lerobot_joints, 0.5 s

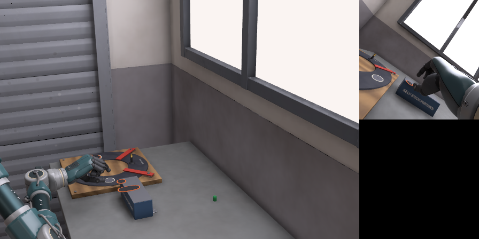R joints 30 41 -78 134 -52 -80 81, 459 -29 99, 81 5 -59, 58 5 81, 10, tips 15 29 124, 15 65 126, 7 43 74, -10 40 66, -21 39 59. Torso joints 634. Base. Camera 66 -1438 783, 41 85 -33, 90 -44 -2
{"j1.pos": 29.6, "j2.pos": 41.1, "j3.pos": -77.8, "j4.pos": 134.3, "j5.pos": -52.4, "j6.pos": -80.0, "j7.pos": 81.4, "grip.pos": 11, "thumb_x.pos": 14.9, "thumb_y.pos": 28.8, "thumb_z.pos": 124.2, "index_x.pos": 15.4, "index_y.pos": 64.6, "index_z.pos": 125.5, "middle_x.pos": 6.6, "middle_y.pos": 43.5, "middle_z.pos": 74.0, "ring_x.pos": -9.6, "ring_y.pos": 40.3, "ring_z.pos": 65.8, "little_x.pos": -21.1, "little_y.pos": 39.3, "little_z.pos": 59.5, "t1.pos": 634.1, "forward.pos": 0.0, "left.pos": 0.0, "turn_left.pos": 0.0}

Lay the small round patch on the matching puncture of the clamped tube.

{"j1.pos": 29.1, "j2.pos": 41.5, "j3.pos": -77.6, "j4.pos": 132.0, "j5.pos": -53.1, "j6.pos": -78.3, "j7.pos": 83.6, "grip.pos": 11, "thumb_x.pos": 14.8, "thumb_y.pos": 29.1, "thumb_z.pos": 124.1, "index_x.pos": 14.8, "index_y.pos": 65.1, "index_z.pos": 125.6, "middle_x.pos": 6.5, "middle_y.pos": 43.4, "middle_z.pos": 74.0, "ring_x.pos": -9.7, "ring_y.pos": 40.4, "ring_z.pos": 65.9, "little_x.pos": -20.8, "little_y.pos": 39.3, "little_z.pos": 59.5, "t1.pos": 634.0, "forward.pos": 0.0, "left.pos": -0.1, "turn_left.pos": 0.0}
